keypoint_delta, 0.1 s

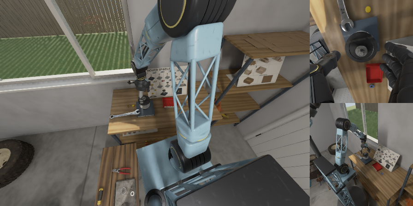R -96 645 565, 0 100 0, 12 0 99, 104, tips 0 -64 176, 30 63 178, 0 63 178, -30 63 178. Camera 854, 0 80 60, 100 0 0

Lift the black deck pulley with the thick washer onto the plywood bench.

R500511500498500484502500516t500492500i500507500m500507500r500508500
